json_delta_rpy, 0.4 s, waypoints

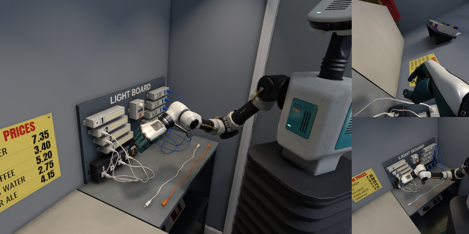R 494 -326 231, 52 -21 -83, 75 58 32, 11, tips 15 28 125, 16 66 126, 6 43 74, -10 40 66, -21 39 60. Base. Camera 702 439 701, -39 -84 -38, -92 40 6

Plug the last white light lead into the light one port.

{"arm": {"position": {"x": 3.8, "y": 35.0, "z": -55.5}, "rotation": {"roll": -7.6, "pitch": 0.7, "yaw": 25.4}, "thumb": {"thumb_x": -0.1, "thumb_y": 0.0, "thumb_z": 0.0}, "index": {"index_x": -0.2, "index_y": 0.0, "index_z": -0.1}, "middle": {"middle_x": -0.1, "middle_y": 0.1, "middle_z": 0.2}, "ring": {"ring_x": -0.1, "ring_y": 0.3, "ring_z": -0.6}, "little": {"little_x": 0.3, "little_y": -0.1, "little_z": 0.1}}, "base": {"forward": -0.1, "left": 0.0, "turn_left": 0.0}}
